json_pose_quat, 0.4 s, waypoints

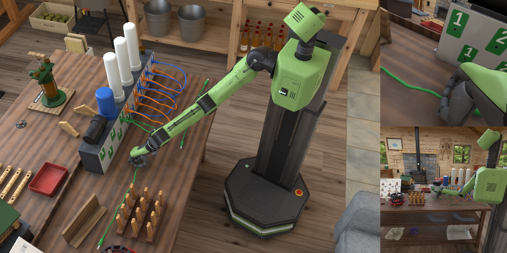R 592 -493 811, 24 8 -97, 35 -94 1, 0, tips 18 38 105, 19 54 106, 6 44 65, -10 41 57. Base. Camera 1324 283 2345, -54 -35 -76, -55 84 0
{"arm": {"position": [0.592, -0.493, 0.811], "rotation": [0.019, -0.976, -0.175, -0.128], "gripper": 0.000, "thumb": [0.018, 0.038, 0.105], "index": [0.019, 0.054, 0.106], "middle": [0.006, 0.044, 0.065], "ring": [-0.010, 0.041, 0.057]}, "base": [0.000, 0.000, 0.000]}

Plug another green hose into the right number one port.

{"arm": {"position": [0.517, -0.461, 0.867], "rotation": [-0.017, -0.979, -0.184, -0.086], "thumb": [0.019, 0.046, 0.101], "index": [0.021, 0.047, 0.103], "middle": [0.006, 0.045, 0.063], "ring": [-0.010, 0.043, 0.056]}}
